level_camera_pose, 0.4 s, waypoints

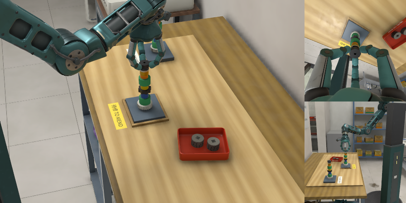R -22 766 1162, 0 100 -1, 25 -1 -97, 27, tips 0 -22 151, 18 10 151, -19 11 152. Base. Camera 962, 0 62 79, 100 0 0
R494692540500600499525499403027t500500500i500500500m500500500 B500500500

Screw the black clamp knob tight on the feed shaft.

R494692541500600500449500414012t500504499i496498499m505497498
